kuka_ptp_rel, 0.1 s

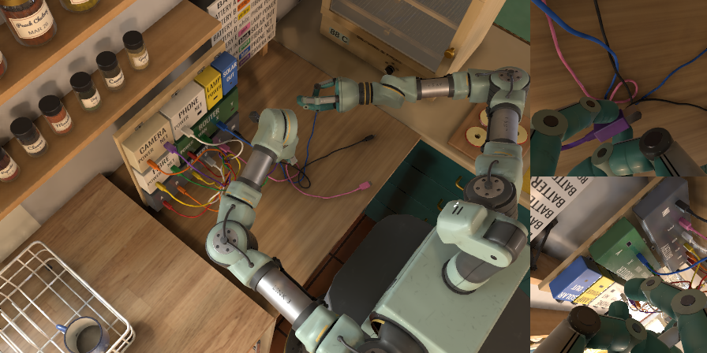R joints 61 74 -79 112 -120 -7 90, 569 -271 193, 76 63 -12, -63 70 -33, 22, tips 0 29 101, 12 7 147, -12 7 147. L joints 82 1 -75 80 -137 106 -24, 524 -128 133, 10 -25 -96, 38 -89 27, 18, tips 0 -28 100, 12 -2 144, -11 -2 144. Torso joints 385. Base. Camera 148 435 1333, 27 -36 -89, -77 -64 2

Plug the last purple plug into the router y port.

R: GRIP(21.0)
L: PTP_REL {A1 0.37, A2 -0.67, A3 0.31, A4 -0.70, A5 -1.54, A6 -0.09, A7 3.58}
L: GRIP(2.7)
